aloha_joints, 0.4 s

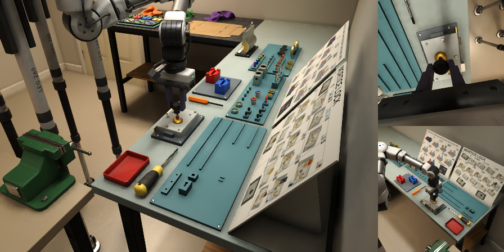R joints -58 105 94 131 82 77 20, 600 -45 87, 0 0 -100, -100 2 0, 32. Torso joints 624. Camera 967 -723 529, -36 75 -56, 91 42 -2
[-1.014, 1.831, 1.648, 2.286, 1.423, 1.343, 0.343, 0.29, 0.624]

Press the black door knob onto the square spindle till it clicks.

[-1.010, 1.824, 1.665, 2.284, 1.439, 1.335, 0.341, 0.00, 0.624]
